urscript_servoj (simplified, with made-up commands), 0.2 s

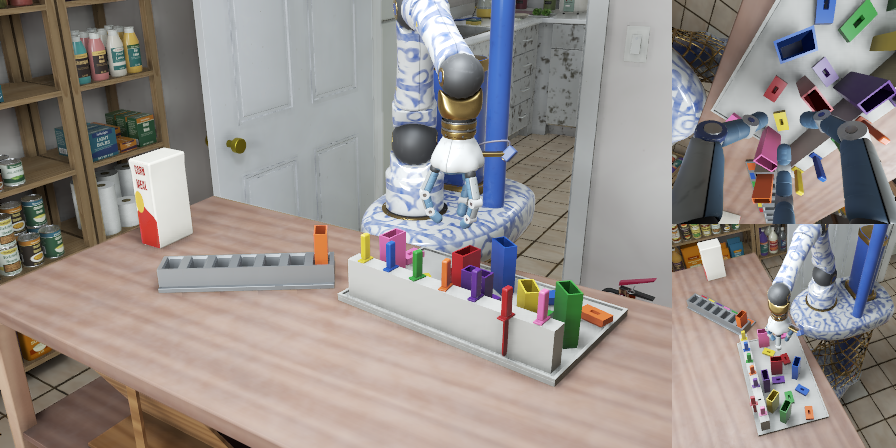R joints -26 15 17 97 -5 70 41, 389 276 1123, 0 -2 -100, 100 6 0, 43, tips 0 -29 146, 25 15 146, -26 15 147. Torso joints 580. Base. Camera 1477 826 1611, -74 -56 -38, -59 81 -4
servoj([-0.4558, 0.2566, 0.2979, 1.6941, -0.0907, 1.2163, 0.7158])
rq_move(178)
set_thumb([0.000, -0.029, 0.146])
set_index([0.025, 0.015, 0.146])
set_middle([-0.026, 0.015, 0.147])
set_torso([0.580])
set_base([0.000, 0.000, 0.0000])

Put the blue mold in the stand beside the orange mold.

servoj([-0.5620, 0.3208, 0.3116, 1.6121, -0.1076, 1.2323, 0.9474])
set_index([0.026, 0.015, 0.146])
set_middle([-0.026, 0.016, 0.146])
set_base([0.000, 0.000, 0.0001])
